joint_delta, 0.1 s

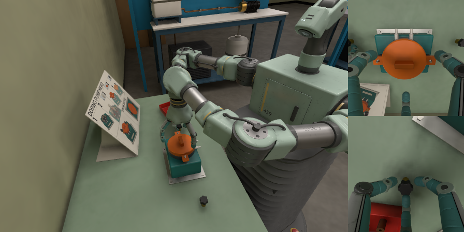R joints 87 77 -92 133 -127 105 -136, 333 -354 36, 0 0 -100, 94 -35 0, 38, tips 0 -27 146, 23 13 147, -23 14 147. L joints 96 -12 -78 77 -132 127 147, 426 -163 162, 0 0 -100, -21 98 0, 119, tips 0 67 147, 59 -33 147, -58 -34 147. Torso joints 295. Base. Camera 679 316 669, -35 -72 -60, -88 48 -7

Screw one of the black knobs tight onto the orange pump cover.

R501499500501500502501471t500511500i490495500m510494500 L496568504573505510501479t500490500i490506500m510505500 B500500500
